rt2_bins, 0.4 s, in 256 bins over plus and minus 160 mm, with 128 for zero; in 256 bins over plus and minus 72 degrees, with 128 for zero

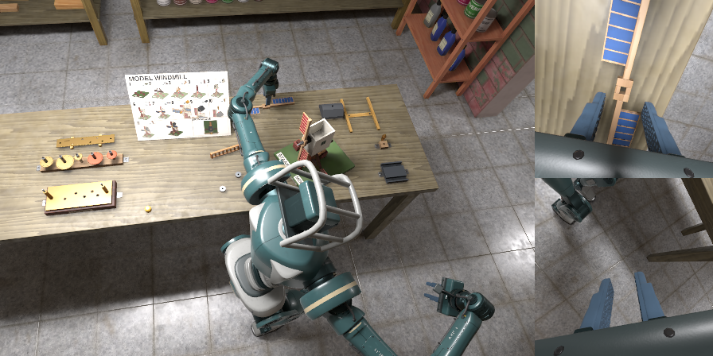R 402 -341 207, 0 44 -90, 59 72 35, 28. L 331 723 66, 0 0 -100, 27 96 0, 46. Base. Camera -290 -271 1472, 27 38 -88, 89 -45 7

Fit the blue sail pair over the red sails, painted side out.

0 128 128 128 128 128 128 191 128 127 99 128 129 128 149 128 128 128
